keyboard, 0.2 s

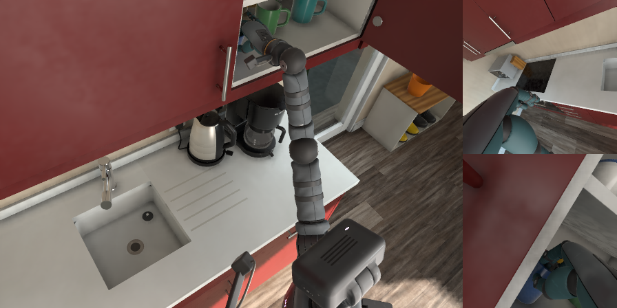R 76 619 889, -41 77 48, -33 -62 71, 13, tips 18 49 121, 23 77 129, 3 77 126, -19 79 124, -36 121 88. L -29 656 131, 0 100 0, 99 0 -16, 96, tips 15 12 123, 21 -106 124, 4 -106 125, -13 -107 122, -28 -104 102. Camera 1484, 8 78 63, 99 -10 0

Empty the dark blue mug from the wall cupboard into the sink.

R> x13 thumb 0 -2 0 index -1 -6 -1 middle 0 -8 -2 ring 5 -7 -2
